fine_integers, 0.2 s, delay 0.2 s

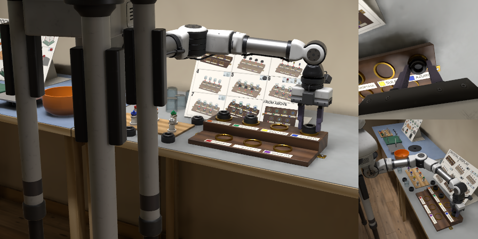R 575 -517 868, 0 -1 -100, -26 -96 1, 42. Base. Camera -992 -513 1355, 93 24 -29, 25 -97 0
57506,-51682,86835,31037,-4181,51,4249,0,0,0

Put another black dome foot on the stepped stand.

57507,-51682,86635,31041,-4176,50,6450,1,12,0
